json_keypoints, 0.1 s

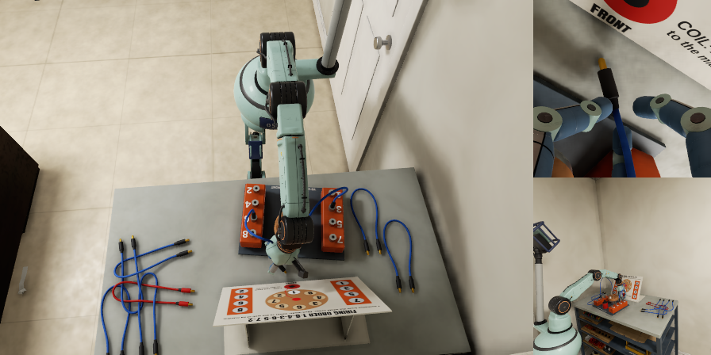R 656 -68 49, 1 -19 -98, 2 -98 19, 22, tips 0 -19 147, 17 10 146, -17 10 146. Base. Camera 1010 -122 1213, -49 4 -87, 8 100 0
{"arm": {"points": [654.7, -45.0, 166.7, 655.1, -47.4, 44.9, 656.1, -88.8, 53.0], "thumb": [0.0, -18.6, 146.5], "index": [16.9, 9.8, 146.3], "middle": [-16.6, 9.7, 146.5]}, "base": [0.0, 0.0, 0.000]}

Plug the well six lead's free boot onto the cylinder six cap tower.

{"arm": {"points": [654.9, -44.9, 167.0, 655.3, -51.2, 45.9, 656.2, -84.7, 52.5], "thumb": [0.0, -13.7, 146.5], "index": [13.0, 7.9, 146.3], "middle": [-12.7, 7.7, 146.4]}, "base": [0.0, -0.1, 0.000]}
